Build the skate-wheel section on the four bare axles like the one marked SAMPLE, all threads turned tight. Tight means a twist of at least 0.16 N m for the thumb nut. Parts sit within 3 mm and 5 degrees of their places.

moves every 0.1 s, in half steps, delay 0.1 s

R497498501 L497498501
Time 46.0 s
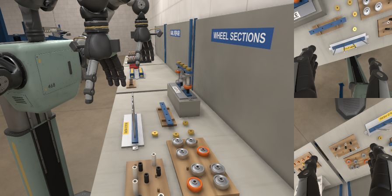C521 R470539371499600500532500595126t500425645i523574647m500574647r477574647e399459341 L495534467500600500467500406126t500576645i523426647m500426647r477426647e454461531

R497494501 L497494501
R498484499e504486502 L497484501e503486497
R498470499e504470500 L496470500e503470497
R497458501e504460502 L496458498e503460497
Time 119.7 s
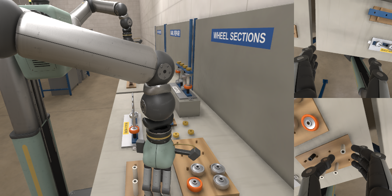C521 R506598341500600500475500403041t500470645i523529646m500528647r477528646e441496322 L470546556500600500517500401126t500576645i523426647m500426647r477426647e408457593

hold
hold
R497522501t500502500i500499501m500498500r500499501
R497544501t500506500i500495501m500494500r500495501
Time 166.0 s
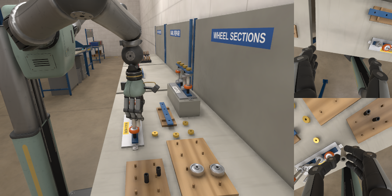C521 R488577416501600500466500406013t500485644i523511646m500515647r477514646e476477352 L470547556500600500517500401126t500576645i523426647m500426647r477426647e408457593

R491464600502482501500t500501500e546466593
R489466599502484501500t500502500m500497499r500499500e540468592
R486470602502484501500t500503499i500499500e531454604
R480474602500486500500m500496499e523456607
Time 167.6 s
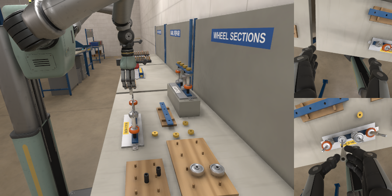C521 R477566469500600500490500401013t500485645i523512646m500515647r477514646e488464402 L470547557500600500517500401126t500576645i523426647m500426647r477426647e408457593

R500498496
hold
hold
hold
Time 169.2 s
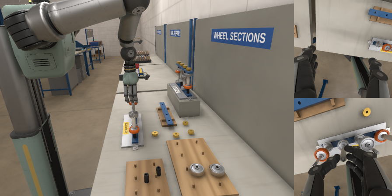C521 R478588470500600500490500401013t500485645i523512646m500515647r477514647e492478407 L470547557500600500517500401126t500576645i523426647m500426647r477426647e408457593

R497540497
R497522497
hold
R499498497498500499500
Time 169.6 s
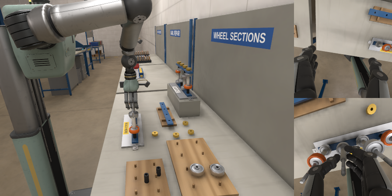C521 R478594470500600501490501401013t500485645i523512646m500515647r477514647e493482408 L470547557500600500517500401126t500576645i523426647m500426647r477426647e408457593

hold
hold
Rm500499500
R499496497
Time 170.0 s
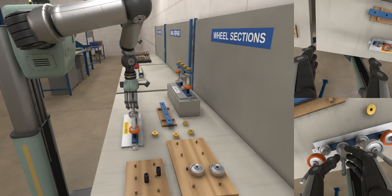C521 R478594470500600500490500401013t500485645i523512646m500515647r477514647e493482409 L470547557500600500517500401126t500576645i523426647m500426647r477426647e408457593

Rt500499500m500501500
Ri500501500r500501500
R499496497t500498500i500502500m500501500r500502500
R499488497m500502500
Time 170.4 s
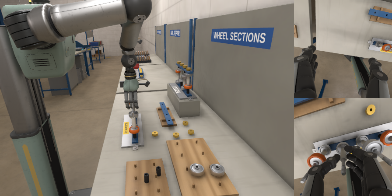C521 R478593470500600500490500401015t500484645i523513646m500516647r477515647e493482409 L470547557500600500517500401126t500576645i523426647m500426647r477426647e408457593

R496460498t500496500i500504500m500503500r500504500
R497430497t500493500i500508501m500506500r500507500
R499410493t500490500i500511501m500509500r500509500
R504406484t500489500i500512500m500511499r500511500e482434465
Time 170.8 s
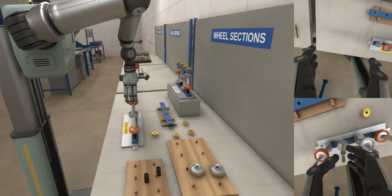C521 R478580469500600500490500401026t500478645i523520647m500522647r477521647e491473405 L470547557500600500517500401126t500576645i523426647m500426647r477426647e408457593

R523420460t500488500i500512500m500511500r500511500
R537442435t500488500i500512500m500512500r500512500
R549472418500498500500t500487500i500512500m500512500r500512500
R555500408t500487500i500513500m500512500r500512500
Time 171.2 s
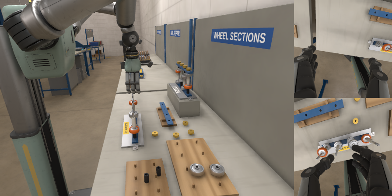C521 R486567458501600500490500400052t500465645i523534647m500535647r477534647e487465390 L470547557500600500517500401126t500576645i523426647m500426647r477426647e408457593

R555518408t500489500i500510500m500509500r500510500
R554526412500498500500
R553532414e485520436
R553536414e485520442
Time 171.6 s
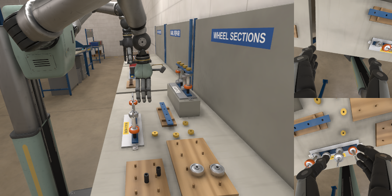C521 R498573438500600500492500400071t500455645i523543647m500543647r477543647e484469372 L470547557500600500517500401126t500576645i523426647m500426647r477426647e408457593

R553538414e486522451
R550540415500498500500e487528453
R549542416e489534459
R549544416e488544456
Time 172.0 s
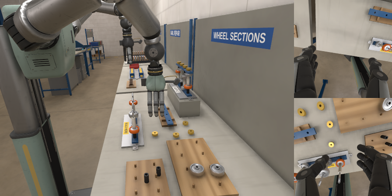C521 R510582420500600501493500400071t500455645i523543647m500544647r477544647e481475361 L470546557500600500517500401126t500576645i523426647m500426647r477426647e408457593

R550544419e489546463
R549542418498498499500e492540473
R549542416e493544475
R549542418
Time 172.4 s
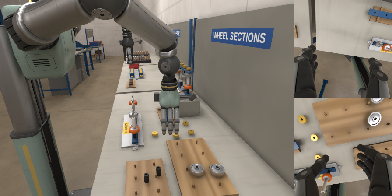C521 R522592402500600500494500400071t500455645i523543647m500544647r477544647e478484353 L470546556500600500517500401126t500576645i523426647m500426647r477426647e408457593

R550544419
R550540421e499534493
R546536426500500500500e502540496
R538530433e506528502
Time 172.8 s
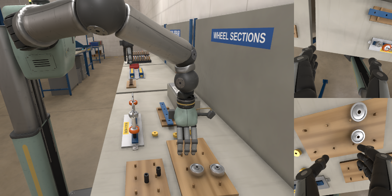C521 R533601384500600500494500400071t500455645i523543647m500544647r477544647e478492351 L470547556500600500517500401126t500576645i523426647m500426647r477426647e408457593

R534522443
R527518455
R514510476
R503500493
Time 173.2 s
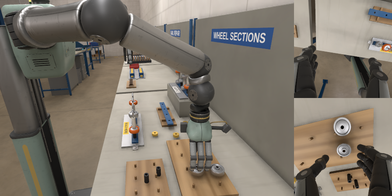C521 R539606374500600500494500400071t500455645i523543647m500544647r477544647e479495352 L470547556500600500517500401126t500576645i523426647m500426647r477426647e408457593

hold
hold
hold
hold
R499498502
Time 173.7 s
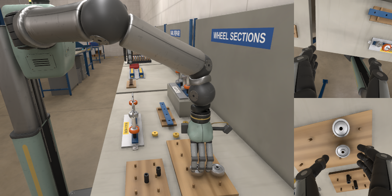C521 R539605374500600500494500400071t500455645i523543647m500544647r477544647e479495352 L470546556500600500517500401126t500576645i523426647m500426647r477426647e408457593

hold
R497498503
hold
hold
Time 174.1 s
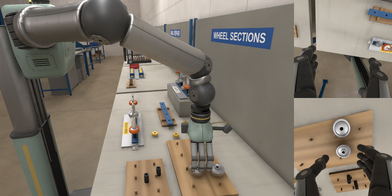C521 R539605375500600500494500400071t500455645i523543647m500544647r477544647e479495352 L470547556500600500517500401126t500576645i523426647m500426647r477426647e408457593

hold
R496520498t500503500i500497500m500497500r500497500
R496542498t500507500i500493500m500494500r500493500
R496544500500498500500t500510500i500490500m500490500r500490500
R497532501t500512500i500488500m500489500r500489500
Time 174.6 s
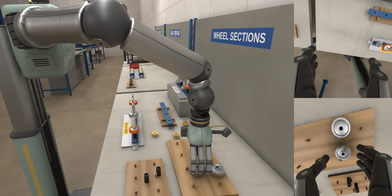C521 R539611375500600500494500400065t500458645i523539647m500540647r477540647e480499354 L470546556500600500517500401126t500576645i523426647m500426647r477426647e408457593

R498518499t500503499i500498499m500498499r500498499
R496508498t500515497i500492499m500492499r500492499
Rt500502500i500498500m500497500r500497500
Rt500502500i500499500m500499500r500499500
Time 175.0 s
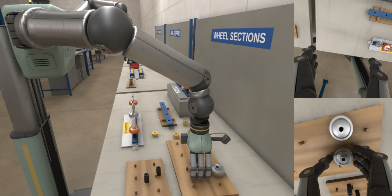C521 R539615375500600500495500400046t500469644i523531646m500532646r477532646e480500354 L470547556500600500517500401126t500576645i523426647m500426647r477426647e408457593

Rt500510498i500495499m500493499r500495499
Rt500519495i500491498m500489498r500491498
R497496501t500519494
R497488501t500515496i500493499m500487498r500493499
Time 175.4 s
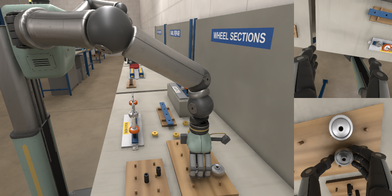C521 R539615375500600500495500400043t500473644i523525645m500533647r477525645e480500354 L470547556500600500517500401126t500576645i523426647m500426647r477426647e408457593

R498476499t500509498i500497500m500487498r500497500
R495462502t500505499i500499500m500489498r500499500
R476446521t500503500i500500501m500491499r500501501
R455434540t500502500i500501501m500492499r500502501
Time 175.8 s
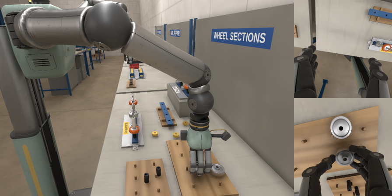C521 R538609375500600500494500400043t500473644i523524645m500534647r477524645e478496351 L470547556500600500517500401126t500576645i523426647m500426647r477426647e408457593

R440436551500502500500t500501500i500502501r500503501
R433442557t500501500m500493499
R432448561t500501500i500502500m500494499
R433452563t500501500
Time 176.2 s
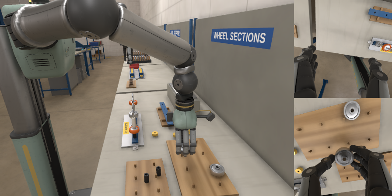C521 R525596387501600500493500400044t500471645i523525646m500533647r477527647e473490345 L470546556500600500517500401126t500576645i523426647m500426647r477426647e408457593

R431454563500502500500t500501500m500495499r500501500e494476498
R431454563t500501500i500501500
R428454564
R428456565501502503500
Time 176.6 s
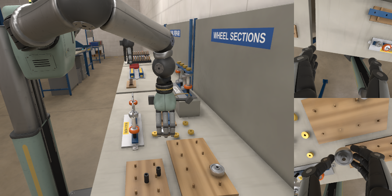C521 R511586401501600500492500400045t500470645i523527646m500532647r477527647e472485345 L470547556500600500517500401126t500576645i523426647m500426647r477426647e408457593

R428458565
R430460564500502500500e519458534
R430462566e522452541
R428464565e523462544
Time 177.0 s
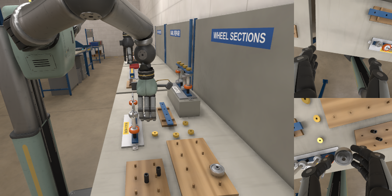C521 R495577415501600500491500400045t500470645i523527646m500532647r477527647e475477351 L470546556500600500517500401126t500576645i523426647m500426647r477426647e408457593

R432470561t500501499
R438474557502502501500e522470552
R445482549e517460553
R457492536t500502500m500497500e514470545
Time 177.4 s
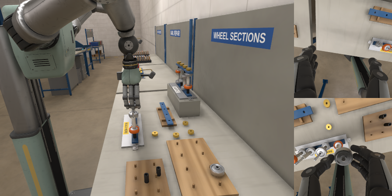C521 R481571428501600500490500400045t500469645i523527646m500532647r477527647e480470362 L470547557500600500517500401126t500576645i523426647m500426647r477426647e408457593

R475496520
Rt500503500
Rm500496499
hold
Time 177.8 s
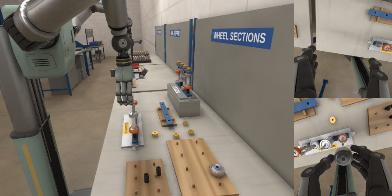C521 R476570432500600500490500400045t500469645i523527646m500532647r477527647e481468365 L470547557500600500517500401126t500576645i523426647m500426647r477426647e408457593

hold
Rt500502499
R507508499499500502500m500497500
R524524499
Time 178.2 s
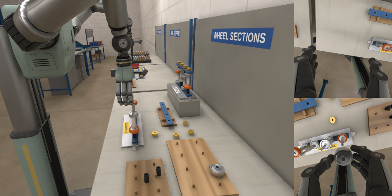C521 R477571432500600500490500400045t500469645i523527646m500532647r477527647e481469365 L470547557500600500517500401126t500576645i523426647m500426647r477426647e408457593

R527532498501500503500t500502500
R514526497
R503518497500500500500
R498514499
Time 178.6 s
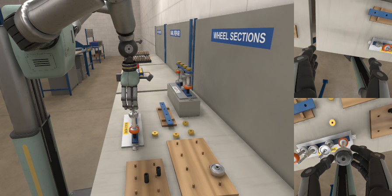C521 R481577432498600500490500400045t500469645i523527646m500532647r477527647e483473366 L470547557500600500517500401126t500576645i523426647m500426647r477426647e408457593

R496520500
R496532498501500498500
R499540497500500496500
R499538497
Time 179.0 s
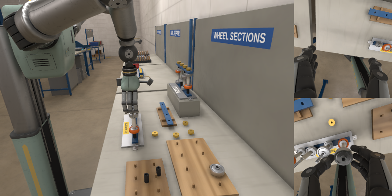C521 R481583432499600500490500400045t500469645i523527646m500532647r477527647e485478367 L470547557500600500517500401126t500576645i523426647m500426647r477426647e408457593

R498528499
hold
hold
hold
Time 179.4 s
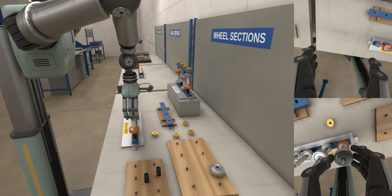C521 R481588432500600500490500400045t500469645i523527646m500532647r477527647e486480368 L470547557500600500517500401126t500576645i523426647m500426647r477426647e408457593

hold
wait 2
R499500497
hold
hold
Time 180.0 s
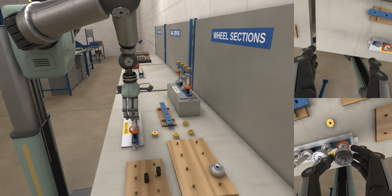C521 R481588432500600500490500400045t500469645i523527646m500532647r477527647e486480368 L470547557500600500517500401126t500576645i523426647m500426647r477426647e408457593

hold
Rt500501500m500498500
R498498499t500501500m500499500
Rt500499500m500501500r500501500
Ri500501500m500501500
R499496497t500498500i500502500m500502500r500502500
R499488497t500498500i500503500r500502500
R499460497t500495500i500506500m500505500r500506500e490470494
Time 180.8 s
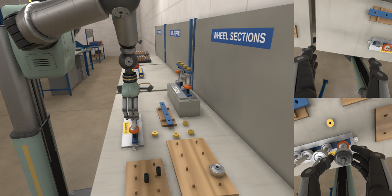C521 R481587432500600500490500400048t500468645i523529646m500533647r477529647e485479368 L470547557500600500517500401126t500576645i523426647m500426647r477426647e408457593

R506438492t500492500i500510500m500507500r500509500
R534456469t500489500i500512500m500510499r500512500
R566488445500502500500t500490500i500511500m500509499r500511500
R579512433500504500500m500505499
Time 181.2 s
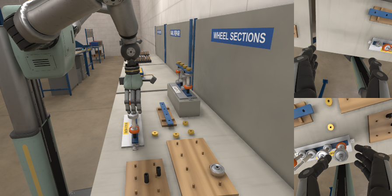C521 R489578426500600500490500401066t500459645i523540647m500542647r477540647e480475360 L470547557500600500517500401126t500576645i523426647m500426647r477426647e408457593

R582522432500504500500
R579528433500504500500e487516473
R578530437500504500500e493514484
R577528439500504500500
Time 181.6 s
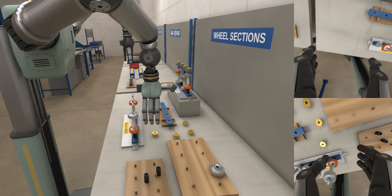C521 R507584412500600500487500401071t500455645i523543646m500544646r477543647e477478353 L470546556500600500517500401126t500576645i523426647m500426647r477426647e408457593

R578530437500504500500
R578530437499506497500e504534495
R577532439499506497500e508534501
R576534436500506500500e514532512
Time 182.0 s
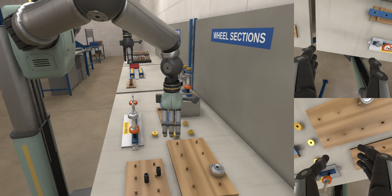C521 R525592398500600500483500401072t500455645i523543646m500544646r477544647e478485352 L470547556500600500517500401126t500576645i523426647m500426647r477426647e408457593

R577532439500504500500
R576532441499504497500e523536529
R576532441499504497500e525540534
R571530443
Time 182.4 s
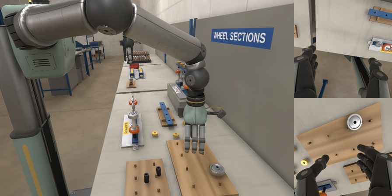C521 R543599385500600500480500402072t500455645i523543646m500544646r477544647e482492358 L470547556500600500517500401126t500576645i523426647m500426647r477426647e408457593

R566528445501504498500
R556524454
R543518464
R523508481
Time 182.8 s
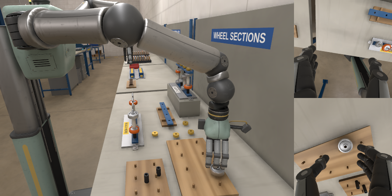C521 R556605374500600501479501402072t500455645i523543646m500544646r477544647e487499368 L470546556500600500517500401126t500576645i523426647m500426647r477426647e408457593

R507500494
hold
hold
R496498500
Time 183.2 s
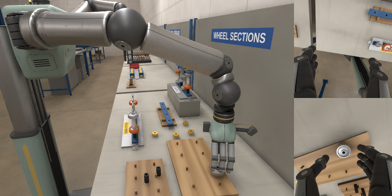C521 R557605373500600500479501402072t500455645i523543646m500544646r477544647e488500369 L470546556500600500517500401126t500576645i523426647m500426647r477426647e407457593

hold
R496510500t500503500i500496500m500496500r500496500
R494532498t500507500i500493500m500493500r500493500
R494544498t500510500i500490500m500490500r500490500
